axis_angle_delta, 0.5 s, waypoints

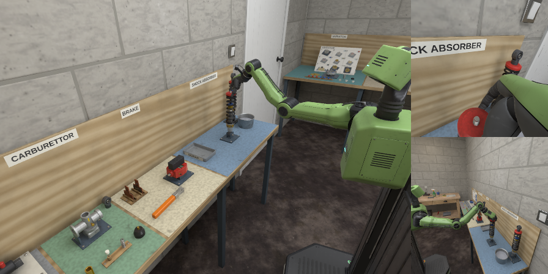R 711 -446 310, 36 19 -91, 47 -88 0, 35, tips 15 11 125, 16 78 125, 6 45 63, -10 43 56. Base. Camera 304 873 768, 36 -80 -48, -92 -39 -3

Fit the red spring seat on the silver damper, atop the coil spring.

position: -0.1 0.1 -0.4; rotation: 0.02 -0.25 -0.97 0.5; gripper: 2.0; thumb: 0.1 1.5 -0.1; index: 0.1 -1.5 -0.2; middle: 0.0 0.0 0.0; ring: 0.0 0.0 0.0
base: 0.0 0.0 0.0
